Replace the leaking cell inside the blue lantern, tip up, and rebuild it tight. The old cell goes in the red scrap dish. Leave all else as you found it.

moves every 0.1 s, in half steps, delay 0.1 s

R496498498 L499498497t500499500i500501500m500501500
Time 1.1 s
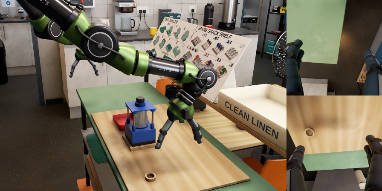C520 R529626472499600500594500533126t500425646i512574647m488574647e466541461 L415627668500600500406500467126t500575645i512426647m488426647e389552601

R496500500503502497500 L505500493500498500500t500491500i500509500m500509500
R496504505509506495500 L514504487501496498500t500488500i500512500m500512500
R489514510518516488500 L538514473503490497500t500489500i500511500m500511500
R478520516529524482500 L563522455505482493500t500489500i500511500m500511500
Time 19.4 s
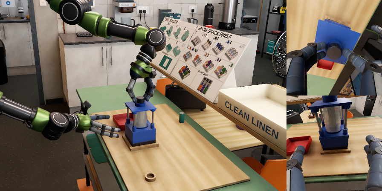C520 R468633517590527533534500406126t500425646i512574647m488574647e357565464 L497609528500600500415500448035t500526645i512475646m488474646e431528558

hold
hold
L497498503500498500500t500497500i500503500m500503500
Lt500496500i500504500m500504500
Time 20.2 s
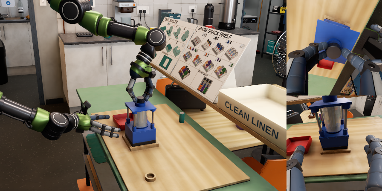C520 R468633517590527533534500406126t500425646i512574647m488574647e357565464 L497609528499600500416499446027t500523645i512479646m488479646e432527558

L497498503501414498500t500487495i500509497m500510497
L497498501498392499500t500483493i500512496m500513496
L497498501498380499500
L497496503498374499500t500483494i500512497m500514496
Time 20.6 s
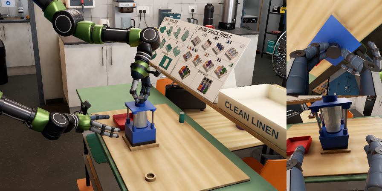C520 R468633517590527533534500406126t500425646i512574647m488574647e357565464 L497609528500600501453501412022t500520644i512482645m488480646e423540562

L497496503498372499500i500512496
L497496501498372499500
L497496501498372499500i500511496
L497498501499372497500
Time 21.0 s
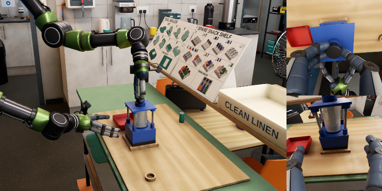C520 R468633518590527533534500406126t500425646i512574647m488574647e357565464 L497609528499600501525501403022t500520644i512482646m488481646e410552565

L497498501499372497500
L497496501500380496500
L497496501500416496500
L498496499500454496500
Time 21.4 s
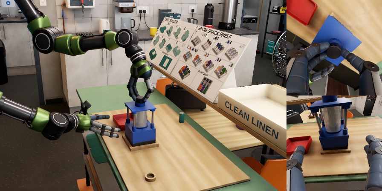C520 R468633517590527533534500406126t500425646i512574647m488574647e357565464 L497609529499600500583501444022t500520644i512482646m488481646e401558564

hold
hold
hold
hold
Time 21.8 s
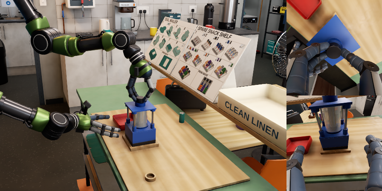C520 R468633518590527533534500406126t500425646i512574647m488574647e357565464 L497609529500600499590500455022t500520644i512482646m488481646e399559563

L496496500500504500500t500491497i500506498m500507498
L496496500500510500500t500501500i500501500m500501500
L497498501500532500500t500501500i500499500m500499500
L497498501500558500500t500502500i500497500m500497500
L496498500500588500500t500503500i500496500m500496500
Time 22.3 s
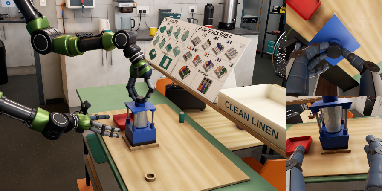C520 R468633518590527533534500406126t500425646i512574647m488574647e357565464 L497608529500600500586500449025t500523645i512481646m488480646e399559563

L496498500500608500500
L497500501498620499500
L500498500498626499500i500498500m500498500
L499498502498628499500i500498500m500498500
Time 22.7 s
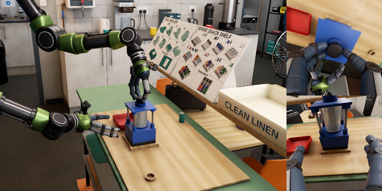C520 R468633518590527533534500406126t500425646i512574647m488574647e357565464 L496609528499600501545501411032t500525645i512477646m488477646e405556565

L498496499498628499500t500501500i500498500m500498500
L497496501497628501500
L497496501497626501500i500499500
L496496500499626502500
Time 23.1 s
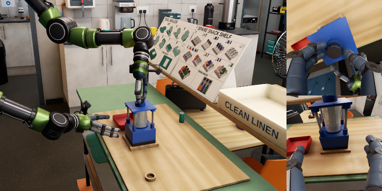C520 R468633518590527533534500406126t500425646i512574647m488574647e357565464 L497609529501600501471501404035t500526645i512475646m488475646e417546564

L496496500499620502500
L494494499499586502500
hold
hold
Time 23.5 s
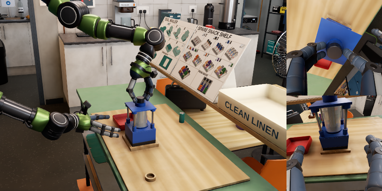C520 R468633518590527533534500406126t500425646i512574647m488574647e357565464 L497609529500600500417500443035t500526645i512475646m488474646e430530559

L495496502500504500500
hold
hold
L497500501500498500500t500496500i500504500m500505500
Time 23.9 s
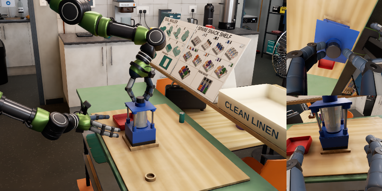C520 R468633518590527533534500406126t500425646i512574647m488574647e357565464 L496608528500600500414500450035t500526645i512475646m488474646e431528558

hold
L497498501500496500500i500504500m500505500
L497498501500490500500i500501500m500501500
L497498501500468500500t500496499i500503499m500504499
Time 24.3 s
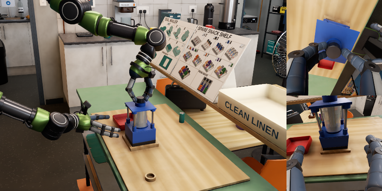C520 R468633517590527533534500406126t500425646i512574647m488574647e357565464 L496608528499600500414499449028t500523645i512478646m488478647e431528558

L497498501501442498500t500491498i500506499m500507498
L497498503501414498500t500493498m500506498
L497498503498392499500t500493498i500505499
L497498503498380499500t500491497i500506498m500507498
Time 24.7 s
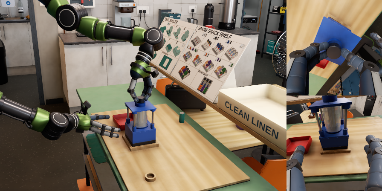C520 R468633517590527533534500406126t500425646i512574647m488574647e357565464 L497609528500600501432500426024t500521645i512481646m488480646e426536561

L497498503498374499500t500489496i500507497m500508497
L497496501498374499500t500487495i500508497m500509497
L497496501498372499500t500485495i500509497m500510497
L497496501498372499500t500484493i500511496m500512496
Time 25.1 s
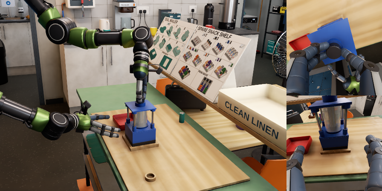C520 R468633517590527533534500406126t500425646i512574647m488574647e357565464 L497609528500600501497501400023t500521644i512481645m488481646e413550564

L495496502498372499500t500484494
L496496500499374497500t500483494i500512496m500513496
L497496501501380498500
L500496500502414496500
